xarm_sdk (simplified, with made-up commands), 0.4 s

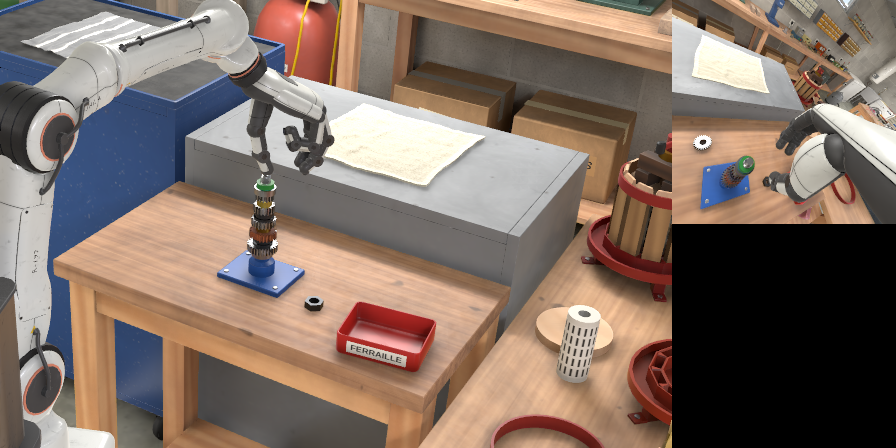R 584 -298 254, 1 -1 -100, 50 -87 1, 43, tips 21 34 176, 34 99 178, 9 99 178, -14 57 93, -30 55 85. Camera -1147 -523 1088, 88 7 -48, 11 -99 7
arm.set_servo_cartesian([584.1, -297.6, 254.1, 179.4, -0.2, 30.0])
arm.set_gripper_position(271)
arm.move_thumb(21.2, 34.2, 176.3)
arm.move_index(33.9, 99.0, 178.0)
arm.move_middle(8.9, 98.8, 178.1)
arm.move_ring(-14.0, 57.4, 93.4)
arm.move_little(-30.3, 55.4, 84.5)

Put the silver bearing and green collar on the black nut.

arm.set_servo_cartesian([611.9, -261.3, 243.8, 179.7, -0.2, 30.1])
arm.move_thumb(21.2, 34.0, 177.1)
arm.move_index(33.2, 98.3, 178.7)
arm.move_ring(-14.1, 57.4, 93.4)
arm.move_little(-29.9, 55.3, 84.6)
